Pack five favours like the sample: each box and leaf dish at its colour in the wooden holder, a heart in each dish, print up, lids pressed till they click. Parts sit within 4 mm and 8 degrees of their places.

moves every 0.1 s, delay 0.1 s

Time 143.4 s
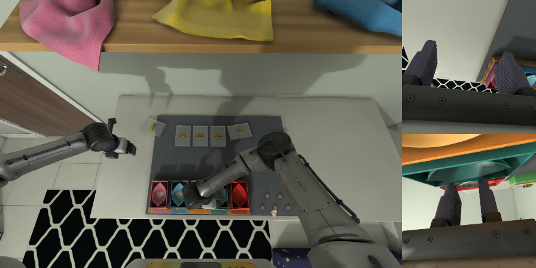C569 R524688251568573501499500600027e561622283 L416668296500600500600500499081e358589248 E500569

R499506500498500507500e500489507
R500511501e499495503
R500514500e499503498
R500513499e498505497
R500509499
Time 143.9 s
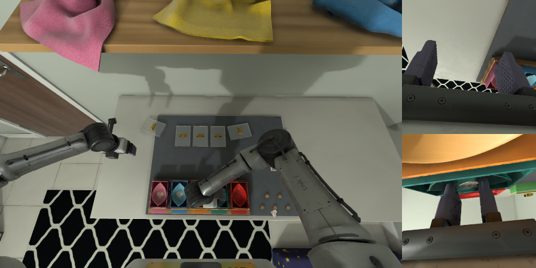C569 R524694251563578500499501600027e560621284 L416668296500600500600500499081e358589248 E500569

R500505500
R500502500500500501503
R500500500
hold
R500497500
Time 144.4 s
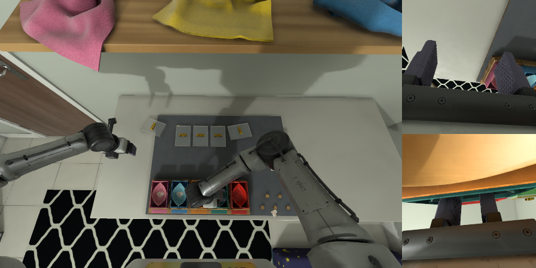C569 R524695251562578500499501600027e560622284 L416668296500600500600500499081e358589248 E500569

R500493500
R500484500
R502475500501502501470
R511468496507511505500
R522468491514520510500
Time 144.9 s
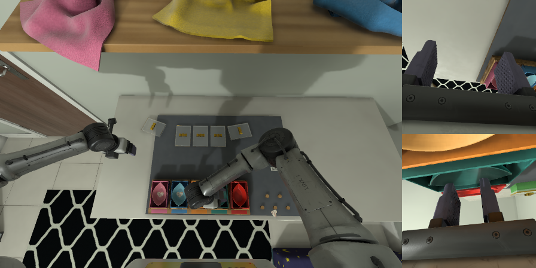C569 R524687251561579500502499600030e565617286 L416668296500600500600500499081e359589248 E500569

R535479487517526513500
R544492484517530514500
R547502481515531514500
R546507481513530514500
R545511482512530513500e573491458
